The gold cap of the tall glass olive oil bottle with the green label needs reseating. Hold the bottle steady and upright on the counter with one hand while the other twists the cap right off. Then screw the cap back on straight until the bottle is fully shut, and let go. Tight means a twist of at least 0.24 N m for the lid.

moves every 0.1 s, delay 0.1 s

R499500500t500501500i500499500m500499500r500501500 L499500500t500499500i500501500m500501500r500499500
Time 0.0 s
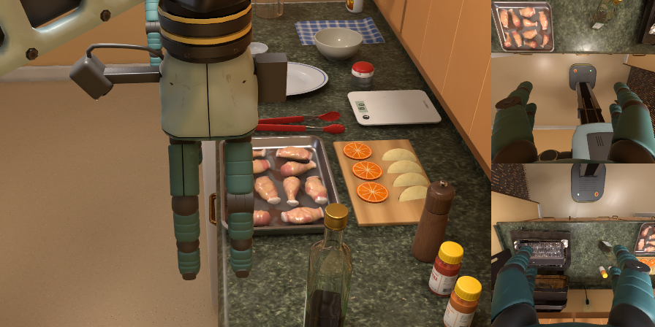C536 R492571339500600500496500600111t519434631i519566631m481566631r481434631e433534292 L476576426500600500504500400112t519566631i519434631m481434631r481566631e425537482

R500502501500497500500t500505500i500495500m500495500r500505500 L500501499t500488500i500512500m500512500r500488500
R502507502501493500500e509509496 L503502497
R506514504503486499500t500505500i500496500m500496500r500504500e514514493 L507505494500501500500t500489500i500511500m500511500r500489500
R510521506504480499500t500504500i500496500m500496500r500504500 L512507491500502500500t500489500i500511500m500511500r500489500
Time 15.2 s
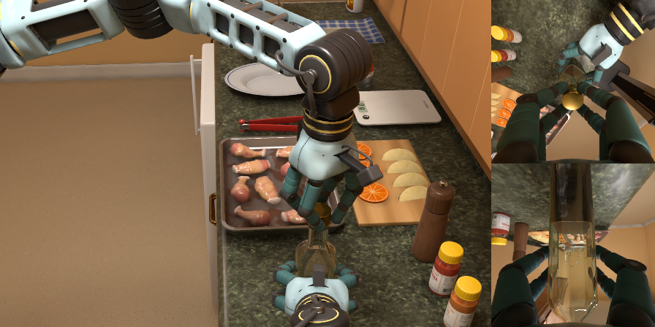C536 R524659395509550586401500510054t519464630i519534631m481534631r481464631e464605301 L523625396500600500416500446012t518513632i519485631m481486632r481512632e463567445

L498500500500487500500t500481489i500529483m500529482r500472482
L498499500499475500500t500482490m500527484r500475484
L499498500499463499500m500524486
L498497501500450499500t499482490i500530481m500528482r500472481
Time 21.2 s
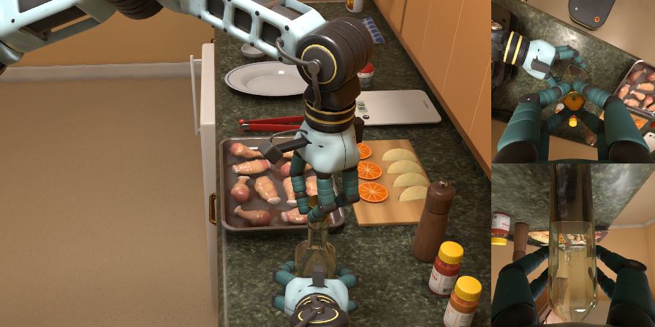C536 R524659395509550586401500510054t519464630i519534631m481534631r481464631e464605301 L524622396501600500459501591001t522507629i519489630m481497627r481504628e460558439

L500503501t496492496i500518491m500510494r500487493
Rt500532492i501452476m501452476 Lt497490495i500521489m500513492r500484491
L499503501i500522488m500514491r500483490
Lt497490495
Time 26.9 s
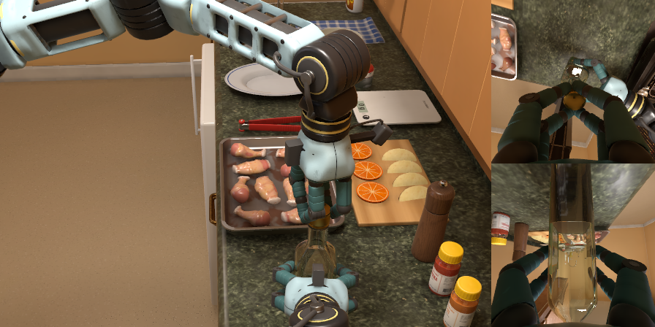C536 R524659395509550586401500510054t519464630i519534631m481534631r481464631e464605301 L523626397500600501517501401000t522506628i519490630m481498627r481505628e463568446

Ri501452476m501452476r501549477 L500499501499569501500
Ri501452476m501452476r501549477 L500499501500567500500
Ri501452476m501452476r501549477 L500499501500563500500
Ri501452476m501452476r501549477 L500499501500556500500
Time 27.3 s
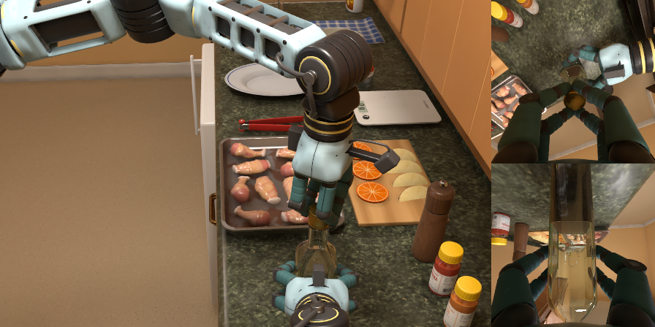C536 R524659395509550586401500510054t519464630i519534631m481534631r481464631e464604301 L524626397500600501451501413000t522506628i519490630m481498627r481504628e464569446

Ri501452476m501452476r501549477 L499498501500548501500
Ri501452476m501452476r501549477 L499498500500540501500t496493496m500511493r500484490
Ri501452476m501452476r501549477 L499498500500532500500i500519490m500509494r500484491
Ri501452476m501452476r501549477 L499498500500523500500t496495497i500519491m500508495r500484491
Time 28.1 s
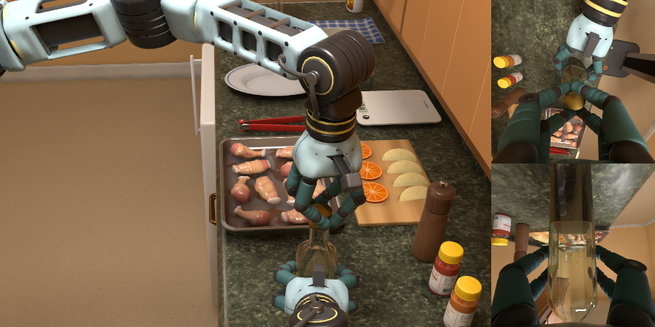C536 R524659395510550586401500511054t519464630i519534631m481534631r481464631e464604301 L525626397500600501402501480000t522503627i519489630m481500626r481507629e464571445

Ri501452476m501452476r501549477 Lt496498499i500516493m500504497r500486493
Ri501452476m501452476r501549477 L498498501500502500500t496499499i500515493m500503497r500487494
Ri501452476m501452476r501549477 L498498500500507500500i500514494m500502498r500488494
Ri501452476m501452476r501549477 L498499500500511500500i500513494r500489495
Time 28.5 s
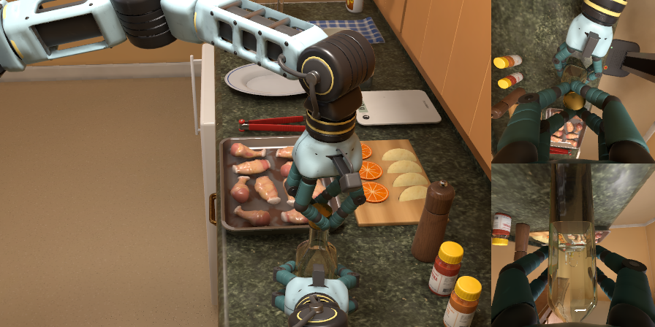C536 R524659395510550586401500511054t519464630i519534631m481534631r481464631e464604301 L525626397500600501402501481000t522503627i519489630m481500626r481507629e464571445

Ri501452476m501452476r502549477 L498499500500514500500t496499499m500501498
Ri501452476m501452476r502549477 L498499501500513500500m500502498
Ri502452476m502452476r502549477 L498498501500510500500i500515493m500502498r500488494
Rt499532492i502452476m502452476r502549477 Li500516493m500503498r500487494
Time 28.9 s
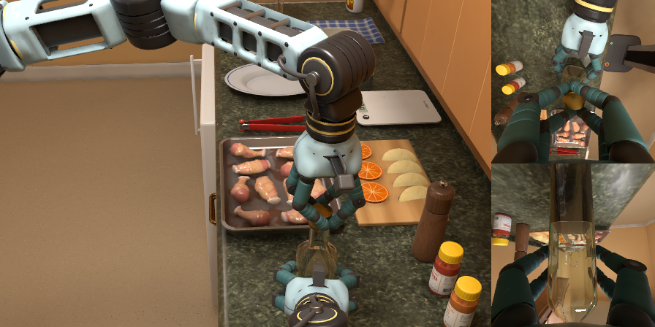C536 R524659395510550586401500512054t519464630i519534631m481534631r481464631e464604301 L525626397500600501400501492000t522502627i519487630m481501626r481508629e464571445

Ri502452476m502452476r502549477 Lm500502498
Ri502452476m502452476r502549477 Li500515493r500488494
Ri502452476m502452476r502549477 Lt496501500i500515494m500501499
Ri502452476m502452476r502549477
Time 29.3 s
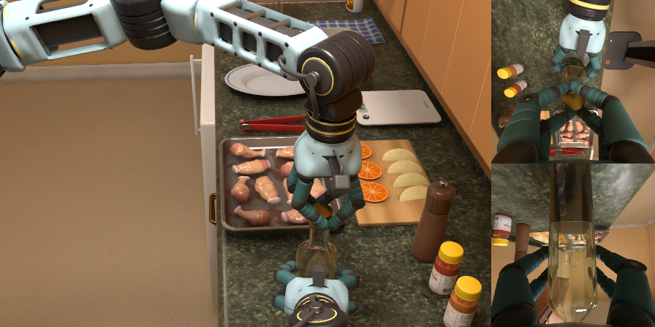C536 R524659395510550586401500512054t518464630i519534631m481534631r481464631e464604301 L525626397500600501400500496000t522502627i519487630m481501626r481508629e464571445

Rt500517498i501473493m501473493r501528493 L498498501499501500500t498503501i500511495m500497500r500492496
Rt501500500i500501500m500499500r500499500 L498498501499499500500t498513503i500499499m500485504r500505500
Rt500498500i500502500m500502500r500498500 L498499501499497500500t498525504i500485501m500471505r500519502
Rt500496500i500504500m500504500r500496500 L498499501500497500500t497528504i500480501m500466506r500524502
Rt499490500i500510500m500512500r500491500 L498499501500497500500t498527502i500480500m500465504r500522501
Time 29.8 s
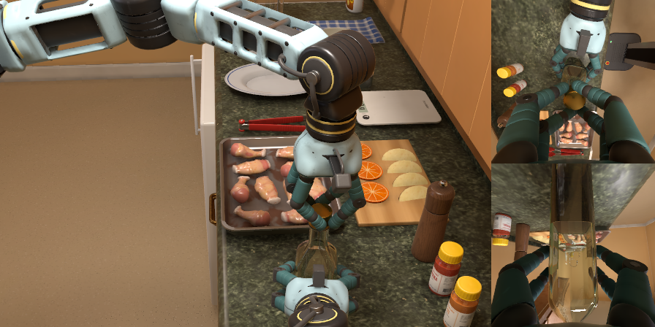C536 R524659395510550586401500511058t519462631i519537631m481535631r481461631e464604301 L524626397500600500400500494010t522511629i519484630m481496627r481513630e464571445

Rt500487500i500515500m500515500r500487500 L498499501500497500500t497513500i500488500m500483501r500512500
R499497498t500491500i500511500m500511500r500491500 L497494501500497500500t498504500i500496500m500494500
R498494492t500497500i500505500m500505500r500496500 L496485501
R497489484 L490472503t500498500m500501500
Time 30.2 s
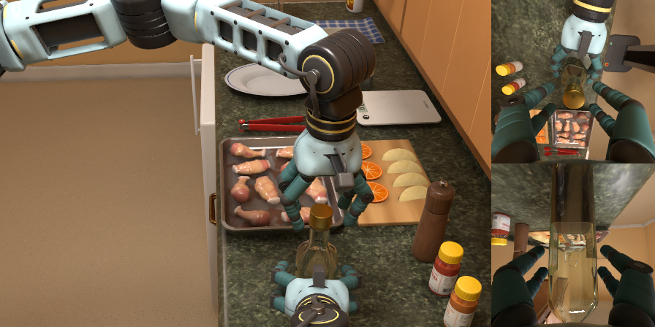C536 R524659395509550586401500510082t518450631i519549631m481548631r481451631e464605301 L524625397500600500400500491052t519535631i519466631m481465631r481533631e464571446

R495484475r500501500 L479459507m500501500
R495479465 L466457512
R495475458 L452463517e484474542
R495474456 L448475518
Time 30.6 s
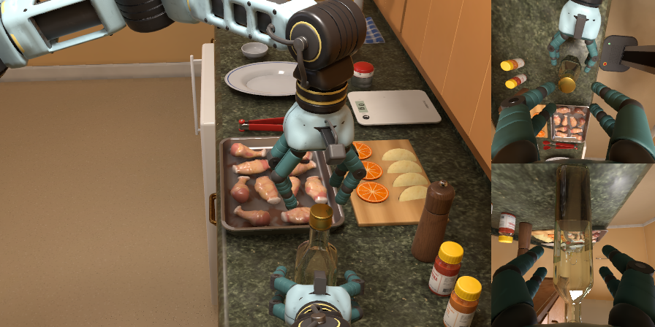C536 R523655388509550586401500510082t518451631i519549631m481549631r481451631e461602295 L520615399501600500401501490050t519533631i519467631m481466631r481533631e462565451

R494475458 L453486517
R495478465 L466493513
R497483472e491489485 L481498508
R498488481
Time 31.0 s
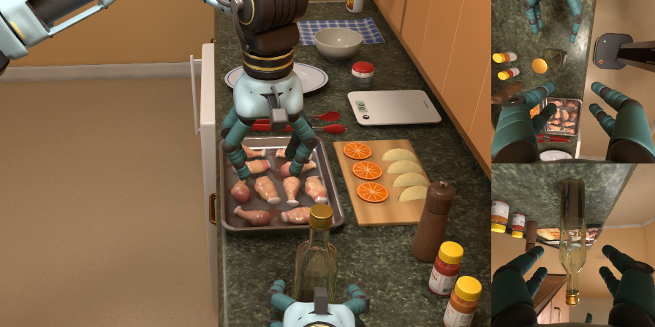C536 R521647374510550586401501511082t518451631i519549631m481549631r481451631e456597284 L505608404502600500401502490050t519533631i519467631m481466631r481533631e457560464

hold
hold
hold
hold
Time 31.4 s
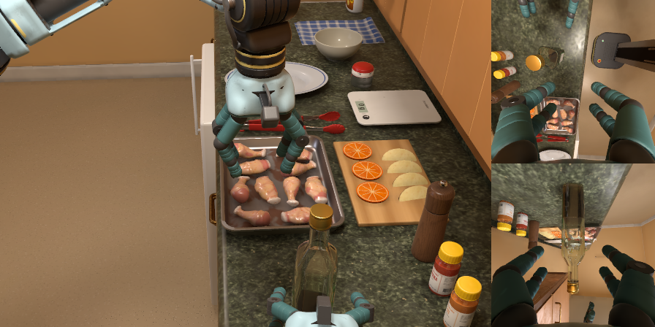C536 R521644369509550586401500510082t518451631i519549631m481549631r481451631e454595282 L503608404500600500401500490050t519533631i519467631m481466631r481533631e457559465

R499499500
R499499500
L499499500
hold
hold
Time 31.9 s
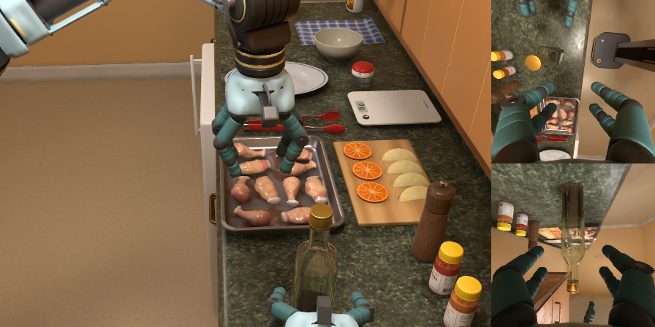C536 R521644369509550586401500510082t518451631i519549631m481549631r481451631e454595282 L503608404500600500401500490050t519533631i519467631m481466631r481533631e457559465

hold
hold
hold
hold
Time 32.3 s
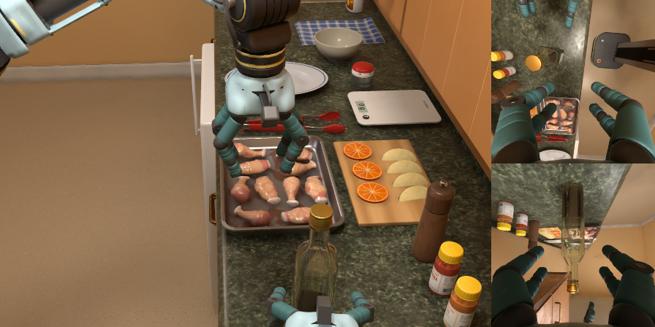C536 R521644369509550586401500510082t518451631i519549631m481549631r481451631e454595282 L503608404500600500401500490050t519533631i519467631m481466631r481533631e457559465

hold
hold
hold
hold
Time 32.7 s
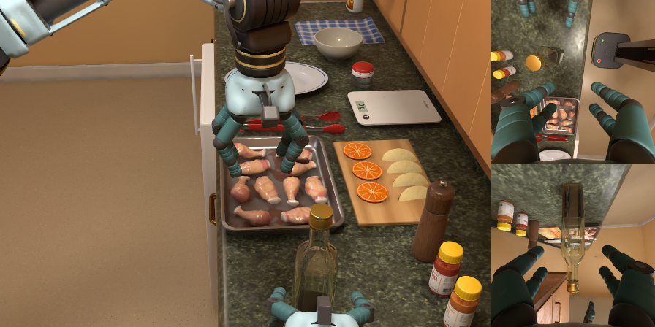C536 R521644369509550586401500510082t518451631i519549631m481549631r481451631e454595282 L503608404500600500401500490050t519533631i519467631m481466631r481533631e457559465

done
